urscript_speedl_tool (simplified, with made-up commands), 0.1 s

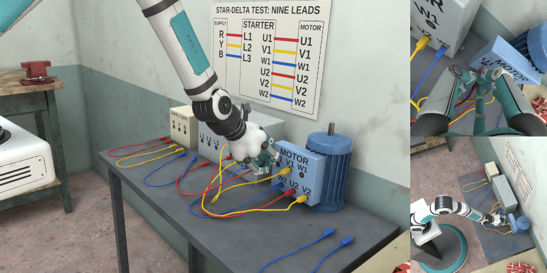R 161 375 814, 58 72 39, 35 21 -91, 7, tips 0 -11 140, 6 -3 137, 6 7 139, -3 13 141, -11 -9 141. Base. Camera 493, 0 35 94, 100 0 0

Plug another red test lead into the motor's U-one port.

speedl(in_tool([0.021, -0.009, 0.022, 0.12, 0.01, -0.01]), a=5)
rq_move(255)
set_thumb([0.000, 0.000, 0.000])
set_index([0.000, 0.000, 0.000])
set_middle([0.000, 0.000, 0.000])
set_ring([-0.011, -0.010, 0.000])
set_little([0.000, 0.000, 0.000])
set_base([0.000, 0.000, 0.00])
